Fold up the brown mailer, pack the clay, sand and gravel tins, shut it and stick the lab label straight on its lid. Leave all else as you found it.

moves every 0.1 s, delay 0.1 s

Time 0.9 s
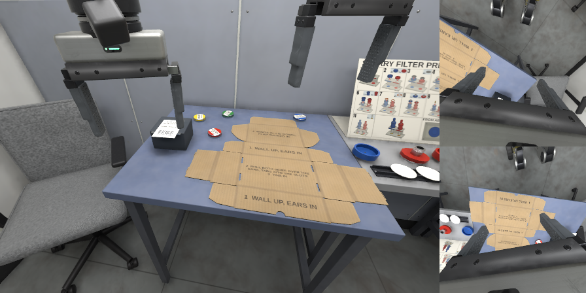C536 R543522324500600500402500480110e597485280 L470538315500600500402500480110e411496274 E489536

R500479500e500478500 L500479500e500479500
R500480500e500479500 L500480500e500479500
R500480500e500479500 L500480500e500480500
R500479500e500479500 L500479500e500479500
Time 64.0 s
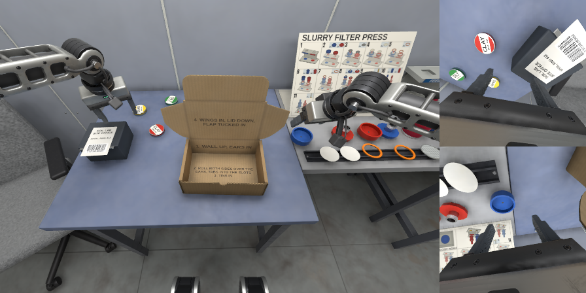C552 R568604357493587550401501485079e618547275 L420605363491598519413501452080e396535289 E500552

B505500500
B506500500
B506500500
B507500500
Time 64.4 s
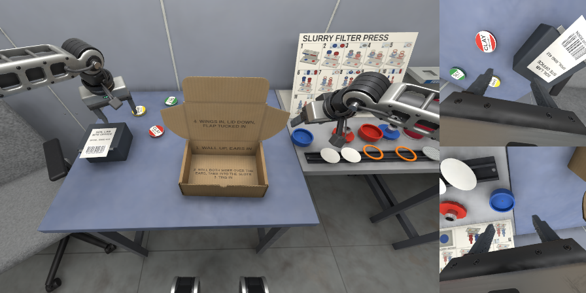C552 R568604356493587550401501485079e618547275 L420605363491598519413501452080e396535289 E500552

B507500500
B508500500
B509500500
B510500500
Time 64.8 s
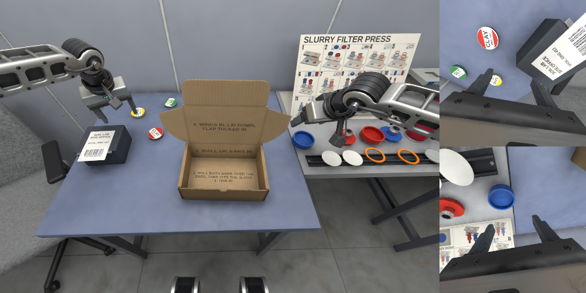C552 R568604356493587550401501485079e618547275 L419605363491598519413501452080e396535289 E500552

B510500500
B510500500
B510500500
B510500500
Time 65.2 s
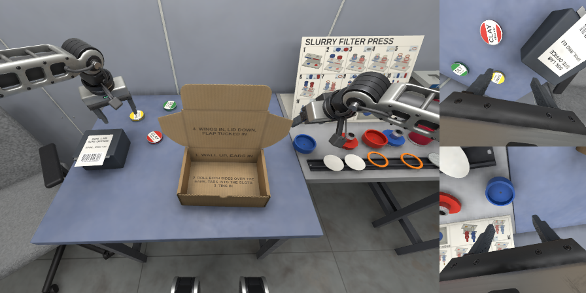C552 R568604356493587550401501485079e618547275 L419605363491598519413501452080e396535289 E500552

B511500500
B511500500
B511500500
B510500500
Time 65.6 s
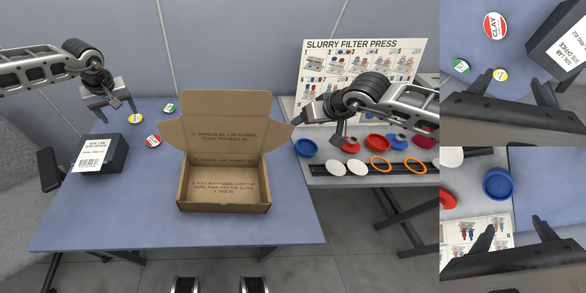C552 R568604356493587550401501485079e618547274 L419605363491598518413501452080e396535289 E500552

B510500500
B510500500
B510500500
B510500499
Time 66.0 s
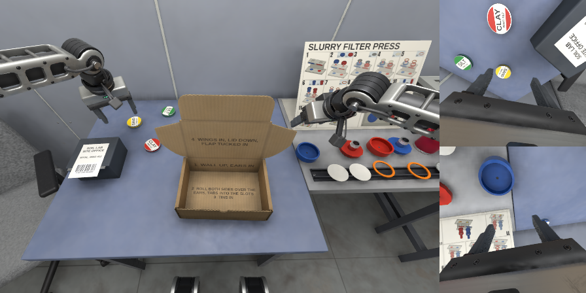C552 R568604356493587550401501485079e618547275 L420605363491598518413501452080e396535289 E500552

B509500499
B508500500
B508500501
B507500500
